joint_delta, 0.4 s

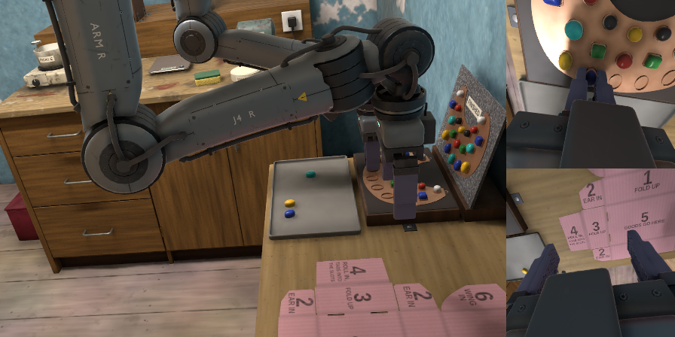R joints -10 4 -15 115 5 -104 10, 358 -173 201, 0 0 -100, 0 -100 0, 94. L joints -8 3 -11 89 -6 -81 18, 365 182 52, 0 0 -100, 0 -100 0, 14. Torso joints 727. Base. Camera 247 -813 609, -13 87 -48, 99 7 -13

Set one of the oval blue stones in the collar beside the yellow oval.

L503500500490500507500515
